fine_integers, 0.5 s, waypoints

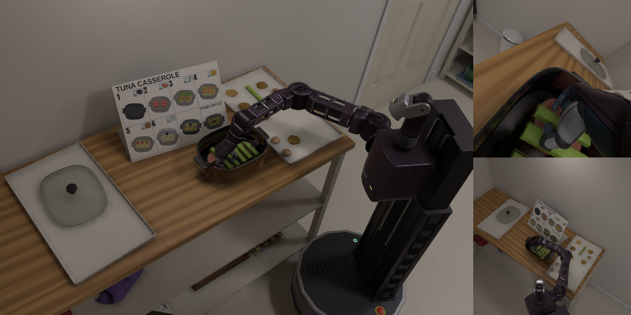R 609 -178 45, -12 -4 -99, 92 38 -12, 16, tips 13 18 90, 14 56 92, 6 37 53, -9 36 47, -18 35 43. Base. Camera 821 983 1398, -14 -65 -74, -99 14 6
60913,-17838,4499,-17020,-25471,1506,1632,1286,1782,9024,1430,5618,9204,556,3731,5291,-857,3593,4731,-1829,3517,4285,0,0,0

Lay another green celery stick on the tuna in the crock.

60927,-17908,6127,-17027,-25477,1484,1812,1293,1657,9044,1435,5645,9214,558,3738,5291,-883,3534,4702,-1784,3439,4329,0,1,2
